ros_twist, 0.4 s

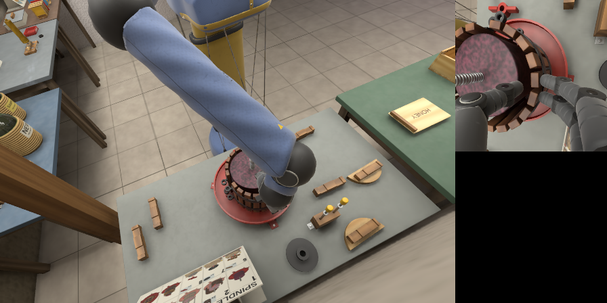R 845 -300 933, -33 19 -92, 94 -2 -34, 25, tips 0 -24 177, 15 23 178, -15 24 178. Base. Camera 1077 -493 1631, -54 18 -82, 47 88 -11

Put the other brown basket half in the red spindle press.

twist: {linear: {x: -0.021, y: 0.001, z: 0.000}, angular: {x: 0.00, y: 0.00, z: 0.00}}
gripper: {position: 0.024}
thumb: {thumb_x: 0.000, thumb_y: 0.000, thumb_z: 0.000}
index: {index_x: 0.000, index_y: -0.003, index_z: 0.000}
middle: {middle_x: 0.000, middle_y: 0.000, middle_z: 0.000}
cmd_vel: {linear: {x: 0.000, y: 0.000}, angular: {z: 0.000}}
